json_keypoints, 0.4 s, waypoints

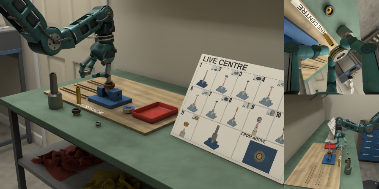R 529 40 153, -17 51 -84, -26 80 54, 32, tips 0 -14 136, 25 14 153, -26 15 154. Camera -484 -966 552, 76 56 -32, 59 -80 -1
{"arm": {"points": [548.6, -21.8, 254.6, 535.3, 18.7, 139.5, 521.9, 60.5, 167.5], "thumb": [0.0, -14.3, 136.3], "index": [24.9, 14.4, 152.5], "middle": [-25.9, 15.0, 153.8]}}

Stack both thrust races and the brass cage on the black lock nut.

{"arm": {"points": [482.7, -19.4, 168.8, 478.5, 27.9, 56.9, 475.4, 60.2, 77.3], "thumb": [0.0, -14.4, 136.3], "index": [16.7, 9.7, 149.7], "middle": [-16.6, 9.5, 150.7]}}
